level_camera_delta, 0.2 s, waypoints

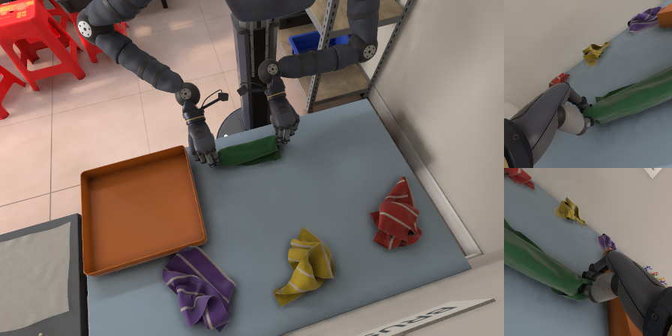R -146 820 437, 12 95 -30, 27 -32 -91, 0, tips 17 35 124, 24 48 125, 6 45 124, -10 43 56, -22 42 51. L 70 821 512, 6 95 -31, -37 31 88, 0, tips 14 -35 124, 24 -48 125, 6 -46 124, -10 -43 56, -22 -42 51. Base. Camera 847, -3 89 45, 100 3 0

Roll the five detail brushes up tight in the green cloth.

R497504509507500501500t500514495i497492496m499496498r500500500l501499501 L498503509506501502500t503485495i497508497m500504498r500500500l501501500 B500500500
